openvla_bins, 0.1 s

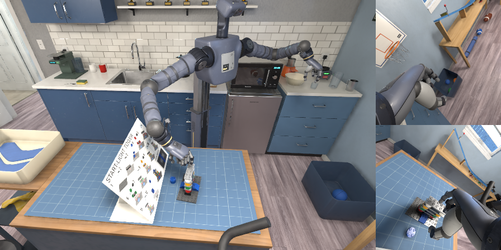R -29 178 881, 0 82 57, 98 12 -18, 45, tips 14 5 121, 15 88 123, 6 44 74, -10 40 66, -22 39 60. L 810 -297 1236, 1 82 58, -82 -32 48, 27, tips 15 -18 124, 15 -75 126, 6 -43 74, -10 -40 66, -21 -39 60. Base. Camera 819, -1 -82 -57

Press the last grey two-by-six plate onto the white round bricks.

128 130 131 128 128 128 120 128 128 128 128 128 128 128 128 128 128 128 128 128 128 128 128 128 128 128 128 128 71 128 128 128 128 128 128 128 128 128 128 128 128 128 128 128 128 128 128
